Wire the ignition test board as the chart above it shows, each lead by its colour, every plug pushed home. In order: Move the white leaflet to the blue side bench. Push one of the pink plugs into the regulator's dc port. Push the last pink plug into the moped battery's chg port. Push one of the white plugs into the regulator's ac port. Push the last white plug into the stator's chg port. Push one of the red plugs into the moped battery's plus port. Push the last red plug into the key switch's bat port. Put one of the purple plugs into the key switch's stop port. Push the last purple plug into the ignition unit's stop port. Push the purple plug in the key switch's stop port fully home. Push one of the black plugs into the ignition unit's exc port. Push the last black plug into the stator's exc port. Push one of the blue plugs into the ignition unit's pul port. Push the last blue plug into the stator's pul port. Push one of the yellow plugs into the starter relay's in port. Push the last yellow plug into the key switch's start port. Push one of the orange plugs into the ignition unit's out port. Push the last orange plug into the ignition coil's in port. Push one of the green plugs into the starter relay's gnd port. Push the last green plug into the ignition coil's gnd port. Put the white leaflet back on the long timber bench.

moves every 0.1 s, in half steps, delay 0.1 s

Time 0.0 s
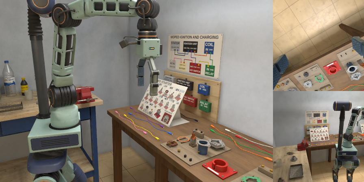C514 R510548434500600500473500596138e430481472

hold
R500494500
R500480500e500482500
R500468500e500464500
R500464500e500458500
R500474500e500470500
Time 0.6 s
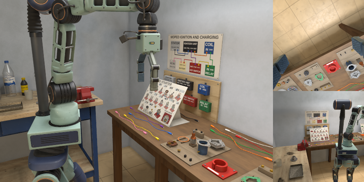C514 R510543434500600500473500596138e430477472

hold
hold
hold
hold
hold
B502501501
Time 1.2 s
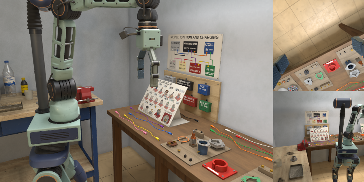C514 R510541434500600500473500596138e430473472

B508505504
B515511507
B523516511
B530521515
B537526518
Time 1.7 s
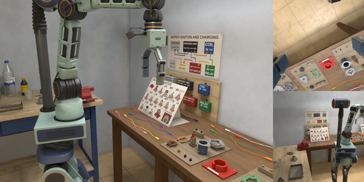C514 R517540444500600501470500595138e435473478

B542530520
B546532523
B549534524
B552537526
B553538526
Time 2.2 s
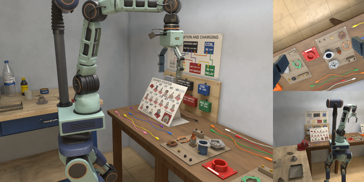C514 R538541477500600501462500593138e453473502

B554539527
B552537526
B550536525
B547534523
B544531521
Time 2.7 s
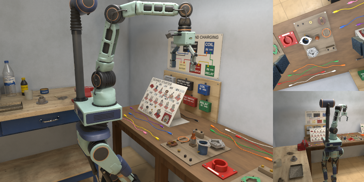C514 R560541517500600500453500588138e473473535

B538526519
B532522516
B525518513
B518513509
B511507505
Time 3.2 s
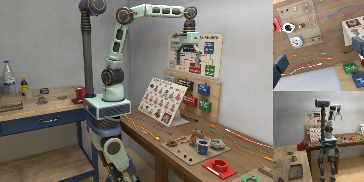C514 R571541544500600500448500585138e484473558

hold
hold
hold
hold
hold
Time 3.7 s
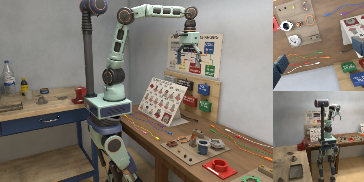C514 R572541546500600500448500585138e486473561

R501508525493512504460
R501516549486526510460
R503526580478538518460
R505534594475548523460
R507538600474554526460
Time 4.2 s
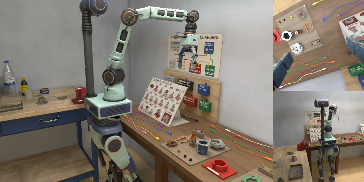C514 R572545559489599490467506594115e490474562

R504536598476554527460
R502536597481556530467
R500536591486556531500
R500530568490542525500
R500520544496528516500
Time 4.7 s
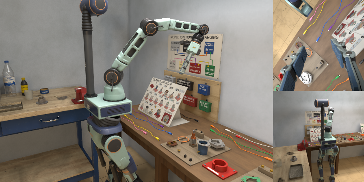C514 R573554584456588485512523597061e518487569

R496512532499522511500
R498512532499522511500
R501512527499516511500e516516535
R500506516500510506500e502504551
Re494498533
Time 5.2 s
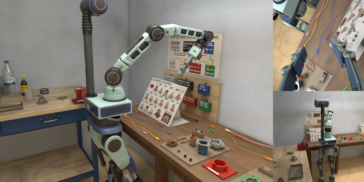C514 R573558592445583492527527592061e527495575

hold
hold
hold
R496506522498514501500
R489512544497528503500
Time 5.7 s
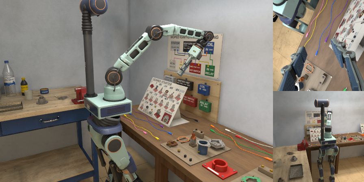C514 R573558594444583493529527592061e527495579

R483520567497542505500
R481524582498552507500
R482526592499558511500
R483530598502558516500
R490536600508554523500
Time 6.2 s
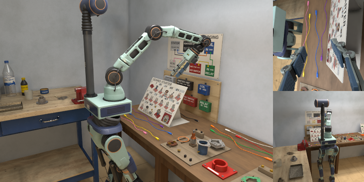C514 R568564615440578517563533570061e526495581

R498542598514550529500
R505546594520544536500
R509544587522538535500
R509536570521532530500
R505526550516524521500
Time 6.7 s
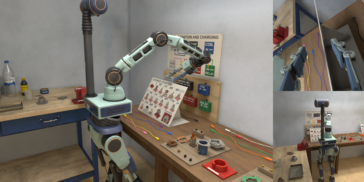C514 R569575639434554552575547547061e535504582

R502512524509512510500
R500504508
R500500500502502499500
R500500500
hold
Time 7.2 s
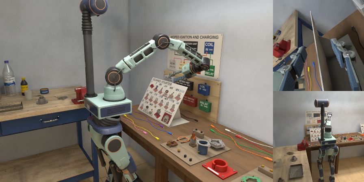C514 R569577644435546560575550543061e538508582

R498502501500500500495
R491508496
R484516494500498500484
R476524490
R472530489500498500482
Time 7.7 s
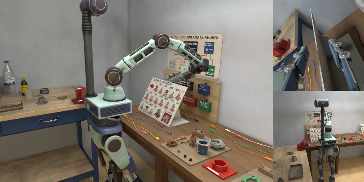C514 R566579643434546560575550544045e537507581

R476528490
R483522492
hold
hold
R500500500
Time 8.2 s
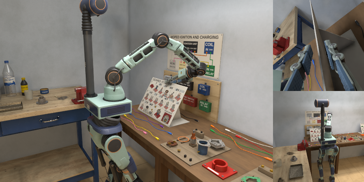C514 R562585641434546560575550544032e536506580

R500500500500500500468
hold
hold
hold
hold
hold
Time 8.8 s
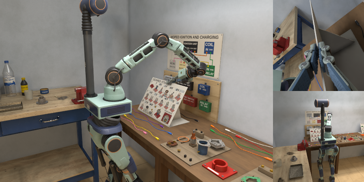C514 R562585641434546560575550544003e536506580

hold
hold
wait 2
R486474502
R471450506
R448432531
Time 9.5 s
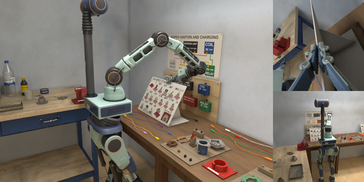C514 R560582642434546560575549544002e535505580

R431434558498500501500
R419446574
R408460575501502502500
R404470574
R402474574501502502500
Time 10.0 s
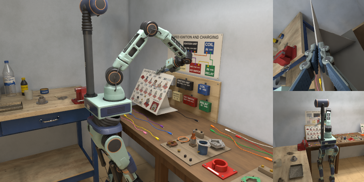C514 R539568658436546561576549543002e519489584

R402476574498502501500
R402476573498504501500
R400476573
R402476573501502502500
R404478574501504502500
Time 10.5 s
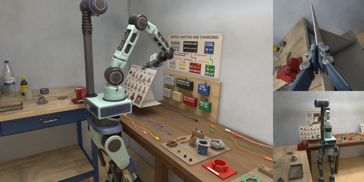C514 R515562677438546563577549540002e502480588

R403480576
R405482578498502501500
R407484585498502501500
R412488588500502500500
R415492590
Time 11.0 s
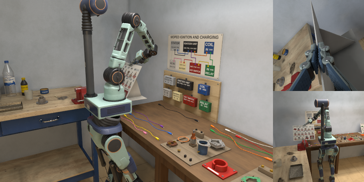C514 R486557700439547564578549538002e491476591

R418496593501502502500
R419496597
R419496597501502502500
R421498596
R421498596500504500500
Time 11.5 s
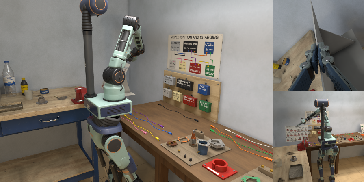C514 R465557723440547565578550537002e491480603

R419498597
R419498597502502501500
R421498598
R421498598
R416498595501504502500
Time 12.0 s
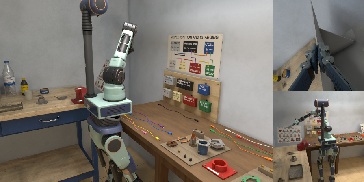C514 R441557751440547565579550537002e488489622

R409498583502504501500
R398498567
R390500536502498501500
R383500505
R384500476501496502500
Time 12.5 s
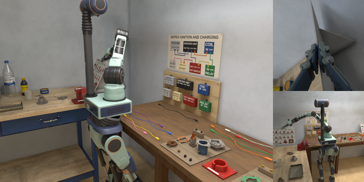C514 R413557767440546565579549537002e473500638

R388498456500494500500
R388500448498492501500
R386500446498492501500
R386500446499492502500
R390502445501494502500
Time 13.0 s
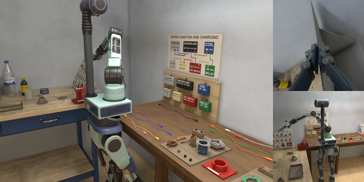C514 R382558755437547562577549541002e462497636

R395506448499494502500
R402512452498492501500
R428522466
R462530481
R488526493499498502500
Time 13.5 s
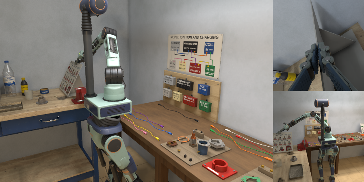C514 R357562744435546560575549544002e452498635

R497516497
R499508498
hold
hold
hold
R499502498499500498529
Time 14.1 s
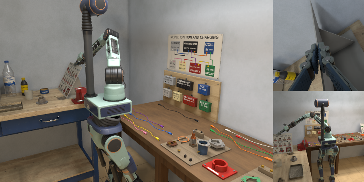C514 R356565743434546559574550545002e454500638

hold
hold
R502500501
hold
hold
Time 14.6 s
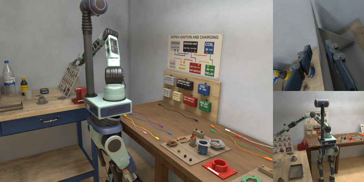C514 R356565743434546559575550544035e453500638

R504496499
R518476499
R538454494500496500500
R566442476495486495500
R590444457489474489500
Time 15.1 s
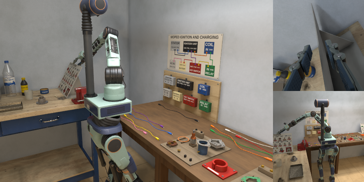C514 R359562743434546559574550545035e454496635

R599458438483462484500
R602478426482454478500
R601492421481450474500
R598494419481450474486
R596496420482450472500
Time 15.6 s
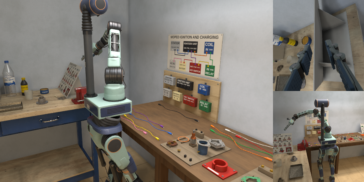C514 R383550728427561531565546561035e462488625

R596496420484450471500
R594496418486448471500
R592494421488448470500
R595494424489450468500
R598496427489452468500
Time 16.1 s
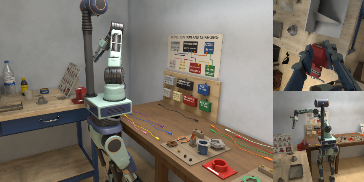C514 R411548704443581488541541582023e466488626

R603496439492454471500
R609496452495458472500
R617496464497462474500
R620496476498464476500
R624496483498466478500
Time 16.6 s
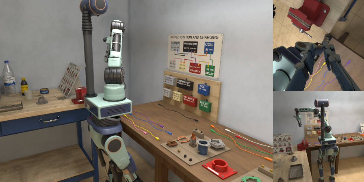C514 R440547689475591468517537591021e467487625

R624496485500468477500
R622496483502468477500
R624496483502466477500
R622496483504468478500
R624498483504468478500
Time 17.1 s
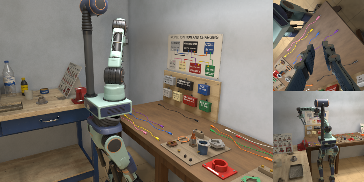C514 R473546685503594466496534594021e471485621

R623496481506468478500
R624496483506468478500
R622496483509470479500
R624498483509470479500
R621498479509468479500
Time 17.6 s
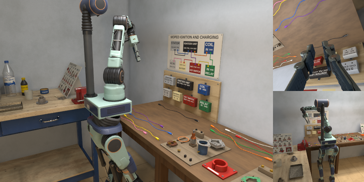C514 R502545680527593475478531592021e474479609

R619498480511468480500
R617496480512470482500
R611496482512472482500
R588498486510478485500
R561498489508484490500
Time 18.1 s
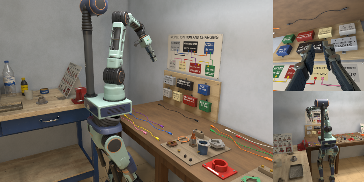C514 R534544675547588493459528587021e475474595

R532500497
R511500501501496498500
R501500502
hold
R501504498500502500500
